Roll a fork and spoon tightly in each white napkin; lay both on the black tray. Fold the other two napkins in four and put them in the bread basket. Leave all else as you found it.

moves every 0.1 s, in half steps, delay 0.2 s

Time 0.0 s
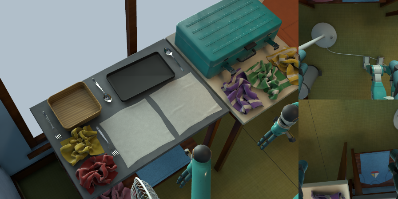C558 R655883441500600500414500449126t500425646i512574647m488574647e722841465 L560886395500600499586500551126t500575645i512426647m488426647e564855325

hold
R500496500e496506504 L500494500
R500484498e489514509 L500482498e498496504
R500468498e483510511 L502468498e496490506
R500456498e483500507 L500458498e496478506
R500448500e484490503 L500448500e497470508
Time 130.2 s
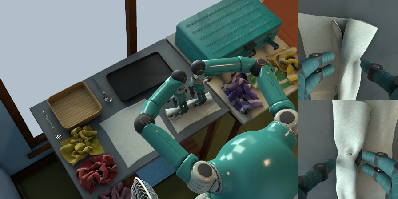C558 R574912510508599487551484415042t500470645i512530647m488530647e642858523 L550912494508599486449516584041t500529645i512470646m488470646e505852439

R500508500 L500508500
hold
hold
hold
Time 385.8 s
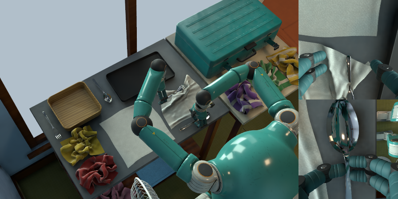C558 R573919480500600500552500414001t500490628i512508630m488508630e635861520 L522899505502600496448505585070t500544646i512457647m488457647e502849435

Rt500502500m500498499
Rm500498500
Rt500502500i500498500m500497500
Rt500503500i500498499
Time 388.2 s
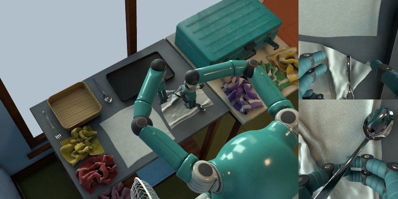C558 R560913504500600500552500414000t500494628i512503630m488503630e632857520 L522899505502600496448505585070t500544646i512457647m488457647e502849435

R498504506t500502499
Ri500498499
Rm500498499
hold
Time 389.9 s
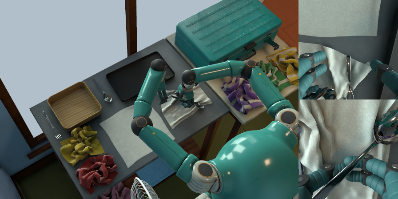C558 R557915505500600500571500430000t500495628i512503630m488503630e629857519 L522899505502600496448505585070t500544646i512457647m488457647e502849435

R494498496500484500500
R494500496500484500500i500497498
R494500498500484500500
R494500498500484500500
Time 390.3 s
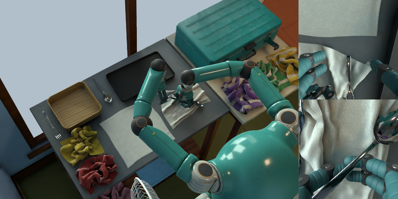C558 R556914505500600500579500439000t500495628i512503630m488503630e628857518 L522899505502600496448505585070t500544646i512457647m488457647e502849435

R494500498500484500500t500503498m500497498
R494500498500484500500
R494502498500484500500t500504498
R494502496500484500500i500496498m500496498
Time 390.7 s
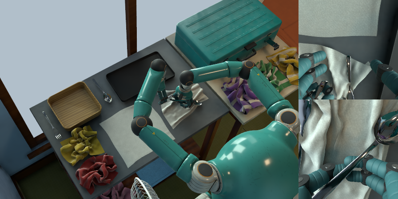C558 R554914504500600500586500449000t500495628i512503630m488503630e627857518 L522899505502600496448505585070t500544646i512457647m488457647e502849435

R492504495500484502500
R492506495500484502500
R494508498500484500500i500497498m500497498
R496508498500486500500t500503499
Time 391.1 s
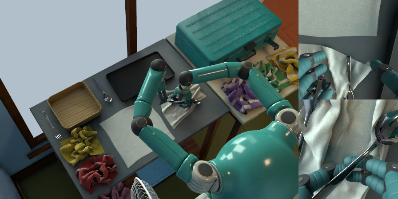C558 R553915503500600500592500460000t500496628i512503630m488503630e626857517 L522899505502600496448505585070t500544646i512457647m488457647e502849435

R498512500500490500500
R500514500
R500514500
R500512500
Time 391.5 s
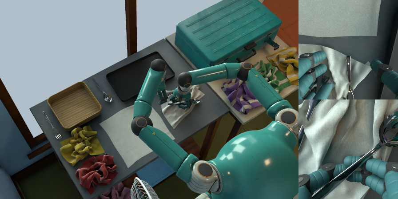C558 R552917503500600499595500468000t500496628i512503630m488503630e625858516 L522899505502600496448505585070t500544646i512457647m488457647e502849435

Rm500497499
hold
R500500500
Ri500498499
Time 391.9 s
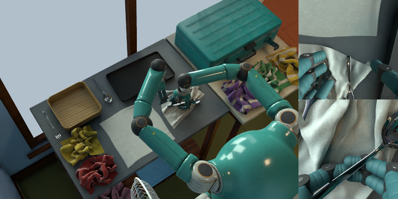C558 R552919503500600500595500468000t500496628i512503630m488503630e625860516 L522899505502600496448505585070t500544646i512457647m488457647e502849435

Rt500502499m500498499
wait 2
Rt500496500i500504500m500505500
Rt500485503i500515501m500515501
Rt500478501i500519500m500519500
Rt500479501i500520500m500520500
Ri500515500m500514500
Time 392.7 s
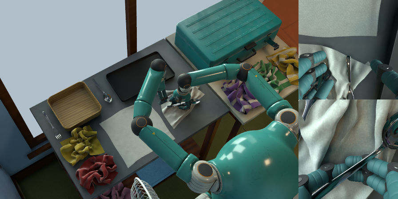C558 R552919503500600500595500468000t500492629i512506630m488507630e625860516 L522899505502600496448505585070t500544646i512457647m488457647e502849435

Rm500509500
hold
Rt500495503i500497499m500497499
Rt500498503i500493499m500493499
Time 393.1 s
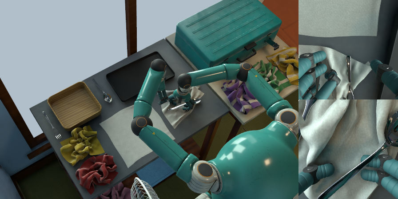C558 R552919503500600500595500468038t500471630i512527631m488526631e625860516 L522899505502600496448505585070t500544646i512457647m488457647e502849435

Rt500504498i500488498m500488498
Rt500507495i500490498m500490498
Rt500506496m500494499
Rt500500499i500498501m500499501
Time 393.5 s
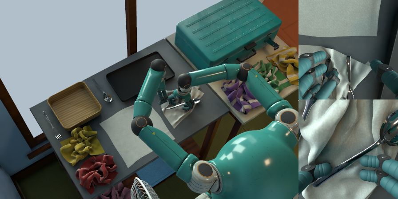C558 R552919503500600500595500468036t500469632i512522630m488522630e625860516 L522899505502600496448505585070t500544646i512457647m488457647e502849435

Rt500498502i500500502
Rm500500501
Rt500500501i500499501m500498501
Rt500502500i500497500
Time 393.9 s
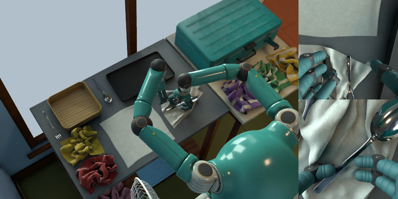C558 R552919503500600500595500468027t500473629i512517630m488517630e625860516 L522899505502600496448505585070t500544646i512457647m488457647e502849435

Rm500497501
Rt500503500i500497500m500498500
Rm500498500
Rt500502500i500498500m500498500
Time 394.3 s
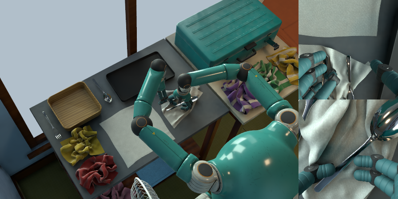C558 R552919503500600500595500468024t500473630i512515631m488515631e625860516 L522899505502600496448505585070t500544646i512457647m488457647e502849435

Rt500502500i500498500
Ri500498500m500498500
Rt500502500i500497500m500498500
Rt500502499
